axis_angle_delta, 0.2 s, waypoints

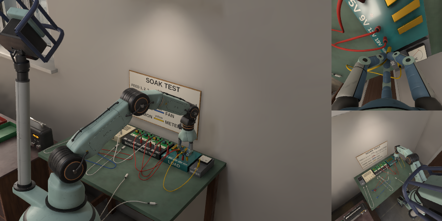R 598 -176 103, 0 -1 -100, 51 -86 1, 2, tips 0 -8 147, 8 4 147, -8 5 147. Base. Camera -752 -960 1131, 74 51 -45, 58 -81 3

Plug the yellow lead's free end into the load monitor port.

position: -0.1 -0.2 -0.3; gripper: 0.1; thumb: 0.0 0.1 -0.1; index: -0.3 -0.1 -0.1; middle: 0.3 -0.2 -0.2
base: 0.0 0.0 0.0
